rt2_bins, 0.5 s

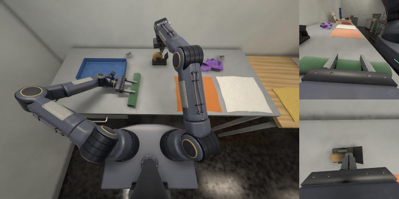R 725 -94 967, 34 -13 -93, 0 -99 13, 2. L 430 107 903, -9 -97 -24, -100 9 0, 70. Base. Head 0 63. Camera 37 2 1489, 45 0 -89, 0 -100 0

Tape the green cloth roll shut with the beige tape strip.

0 126 125 141 139 126 128 255 128 128 128 128 128 128 92 128 128 128 128 128
